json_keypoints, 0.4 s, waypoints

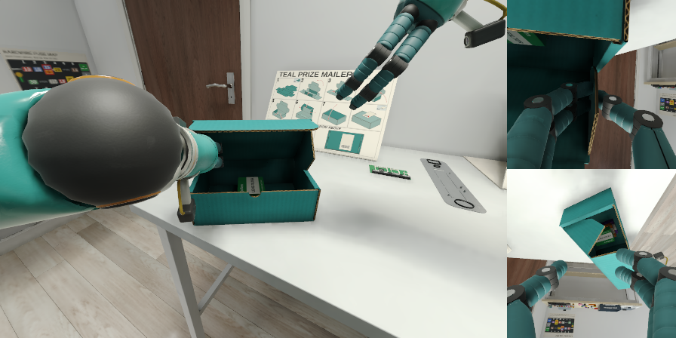R 494 -168 231, 25 47 -85, -92 39 -5, 55, tips 0 -37 145, 12 36 147, -12 35 147. L 521 80 114, 90 4 -42, -5 100 -2, 0, tips 0 9 145, 12 -5 145, -12 -6 147. Base. Head -3 27. Camera 199 -5 251, 89 -5 -45, -5 -100 0
{"right": {"points": [464.3, -225.0, 332.4, 528.6, -183.1, 232.8, 459.7, -153.5, 229.1], "thumb": [0.0, -36.8, 145.3], "index": [11.5, 35.6, 146.7], "middle": [-11.5, 35.4, 146.8]}, "left": {"points": [412.3, 75.2, 165.2, 520.3, 89.8, 114.0, 521.4, 69.9, 114.5], "thumb": [0.0, 9.5, 145.4], "index": [11.5, -4.7, 144.7], "middle": [-11.5, -6.2, 146.5]}, "base": [0.0, 0.0, 0.000], "head": [-0.052, 0.471]}

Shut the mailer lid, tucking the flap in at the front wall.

{"right": {"points": [487.5, -162.9, 324.3, 536.5, -101.7, 225.9, 461.2, -99.8, 218.7], "thumb": [0.0, -37.6, 145.2], "index": [11.5, 36.1, 146.6], "middle": [-11.5, 35.7, 146.9]}, "left": {"points": [413.0, 75.4, 164.1, 520.9, 90.2, 112.7, 522.0, 70.2, 113.1], "thumb": [0.0, -3.6, 139.4], "index": [11.5, 6.1, 138.9], "middle": [-11.5, 3.0, 142.5]}, "base": [-0.1, 0.0, 0.000]}
